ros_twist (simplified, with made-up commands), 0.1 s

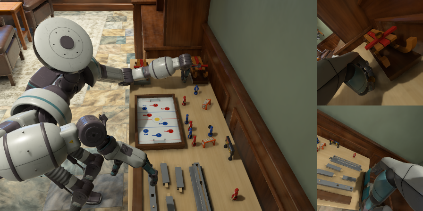R 544 -409 346, 0 1 -100, 100 0 0, 119, tips 21 -14 152, 30 130 154, 6 130 155. L 647 740 26, 0 1 -100, 17 -99 -1, 15, tips 22 -38 153, 34 -76 155, 8 -72 154. Base. Camera 714 -961 1127, -12 77 -63, 99 17 2

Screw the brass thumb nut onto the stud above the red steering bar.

right_twist: {linear: {x: -0.002, y: 0.010, z: 0.010}, angular: {x: -0.03, y: -0.01, z: 0.00}}
right_gripper: {position: 0.119}
right_thumb: {thumb_x: 0.000, thumb_y: 0.000, thumb_z: 0.000}
right_index: {index_x: 0.000, index_y: 0.000, index_z: 0.000}
right_middle: {middle_x: 0.000, middle_y: 0.000, middle_z: 0.000}
left_twist: {linear: {x: 0.017, y: -0.019, z: -0.010}, angular: {x: -0.02, y: -0.01, z: 0.00}}
left_gripper: {position: 0.001}
left_thumb: {thumb_x: 0.000, thumb_y: 0.000, thumb_z: 0.000}
left_index: {index_x: 0.000, index_y: 0.000, index_z: 0.000}
left_middle: {middle_x: 0.000, middle_y: 0.000, middle_z: 0.000}
cmd_vel: {linear: {x: 0.000, y: 0.000}, angular: {z: 0.00}}
